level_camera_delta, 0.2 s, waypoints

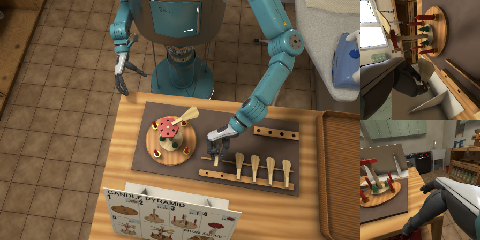R -221 948 500, 56 66 -50, -64 -4 -77, 96, tips 15 -12 123, 21 106 124, 4 106 125. L 105 888 166, -5 64 -77, 99 -4 -10, 1, tips 15 -34 125, 16 -56 126, 6 -44 66. Base. Camera 1034, -3 94 33, 100 3 0

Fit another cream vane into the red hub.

R500500500 L471455522501496502499t501492499i501508497m500499499 B500500500
